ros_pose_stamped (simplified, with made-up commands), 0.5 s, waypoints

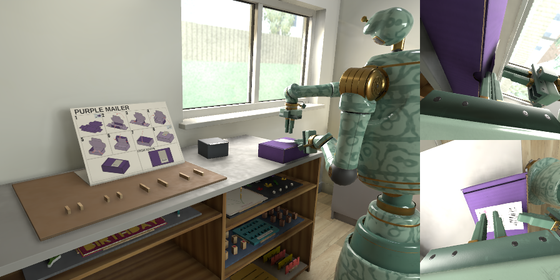R 580 -65 127, 3 0 -100, -100 -8 -3, 14. L 499 -37 88, 95 -25 -21, 20 -5 98, 0. Base. Camera -395 1175 440, 79 -57 -23, -59 -81 1
right_pose: {position: {x: 0.5796, y: -0.0653, z: 0.1275}, orientation: {x: -0.735, y: 0.678, z: -0.011, w: 0.013}}
right_gripper: {position: 0.0142}
left_pose: {position: {x: 0.4995, y: -0.0368, z: 0.0884}, orientation: {x: 0.615, y: 0.475, z: 0.383, w: 0.499}}
left_gripper: {position: 0.0000}
base: {forward: 0.0000, left: 0.0000, turn_left: 0.000}

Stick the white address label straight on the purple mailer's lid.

right_pose: {position: {x: 0.5628, y: -0.0333, z: 0.0878}, orientation: {x: -0.738, y: 0.675, z: -0.011, w: 0.013}}
left_pose: {position: {x: 0.4996, y: -0.0364, z: 0.0885}, orientation: {x: 0.615, y: 0.475, z: 0.383, w: 0.499}}
